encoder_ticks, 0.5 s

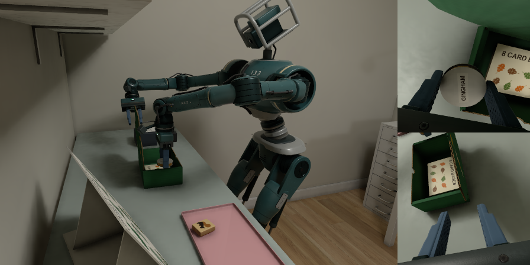R joints 77 42 -73 61 120 -78 -71, 588 -205 180, 3 70 -71, 99 -9 -4, 40. L joints 96 26 -110 79 98 -74 47, 540 137 113, 2 0 -100, -8 -100 -1, 59. Torso joints 378. Base. Camera 769 1066 532, -35 -89 -30, -93 36 2
2919,2523,1219,2737,3410,1164,1245,40,3146,2343,797,2946,3163,1208,2579,59,378,0,0,2048

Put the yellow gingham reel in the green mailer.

2920,2523,1220,2738,3410,1164,1246,40,3112,2134,833,2827,3165,1188,2675,55,377,0,0,2048
